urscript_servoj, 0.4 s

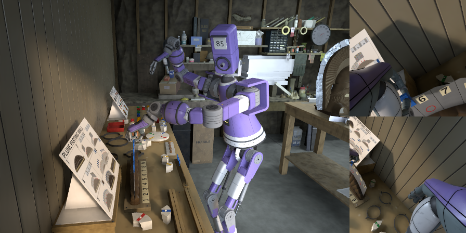R joints 128 81 -49 112 -84 112 -149, 336 -371 536, 1 1 -100, 100 0 1, 96, tips 15 -12 123, 21 106 124, 4 106 125, -13 107 122. L joints 99 22 -84 79 48 -60 54, 645 12 222, 11 -5 -99, -97 20 -12, 0, tips 17 -38 105, 19 -54 109, 6 -45 62, -10 -43 56. Torso joints 484. Base. Camera 986 1230 737, -41 -87 -28, -90 43 1
servoj([2.2318, 1.4164, -0.8556, 1.9509, -1.4618, 1.9541, -2.5996]) # right
rq_move(0) # right
set_thumb([0.015, -0.012, 0.123]) # right
set_index([0.021, 0.106, 0.124]) # right
set_middle([0.004, 0.106, 0.125]) # right
set_ring([-0.013, 0.107, 0.122]) # right
servoj([1.7359, 0.3806, -1.4739, 1.3730, 0.8340, -1.0442, 0.9478]) # left
rq_move(255) # left
set_thumb([0.017, -0.038, 0.105]) # left
set_index([0.019, -0.054, 0.109]) # left
set_middle([0.006, -0.045, 0.062]) # left
set_ring([-0.010, -0.043, 0.056]) # left
set_torso([0.484])
set_base([0.000, 0.000, 0.0000])

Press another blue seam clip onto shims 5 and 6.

servoj([2.2306, 1.4173, -0.8561, 1.9524, -1.4613, 1.9532, -2.5990]) # right
servoj([1.7396, 0.3847, -1.4709, 1.3809, 0.8371, -1.0503, 0.9471]) # left
rq_move(254) # left
set_thumb([0.017, -0.036, 0.105]) # left
set_index([0.019, -0.056, 0.109]) # left
set_ring([-0.010, -0.042, 0.056]) # left
